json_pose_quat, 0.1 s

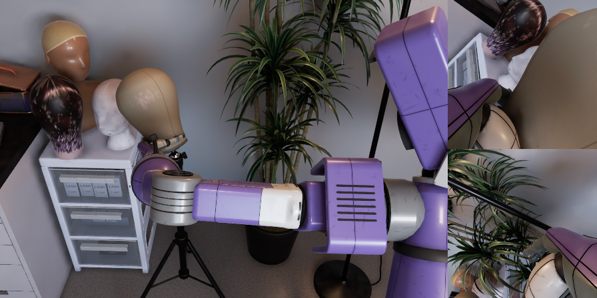R 439 -73 1058, 5 100 -6, 94 -7 -33, 96, tips 15 -12 123, 21 106 124, 4 106 125, -13 107 122. L 538 604 855, 89 -43 -14, -37 -87 33, 96, tips 16 15 122, 21 -102 124, 4 -99 125, -12 -95 121. Camera -469 408 1574, 80 1 -60, 2 -100 1
{"right": {"position": [0.439, -0.073, 1.058], "rotation": [0.549, -0.606, -0.406, -0.408], "gripper": 0.096, "thumb": [0.015, -0.012, 0.123], "index": [0.021, 0.106, 0.124], "middle": [0.004, 0.106, 0.125], "ring": [-0.013, 0.107, 0.122]}, "left": {"position": [0.538, 0.604, 0.855], "rotation": [0.254, 0.752, -0.042, 0.607], "gripper": 0.096, "thumb": [0.016, 0.015, 0.122], "index": [0.021, -0.102, 0.124], "middle": [0.004, -0.099, 0.125], "ring": [-0.012, -0.095, 0.121]}}

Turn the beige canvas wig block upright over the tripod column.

{"left": {"position": [0.540, 0.603, 0.855], "rotation": [0.253, 0.752, -0.044, 0.607], "gripper": 0.086, "thumb": [0.016, -0.031, 0.123], "index": [0.021, -0.066, 0.124], "middle": [0.004, -0.083, 0.125], "ring": [-0.012, -0.088, 0.122]}}
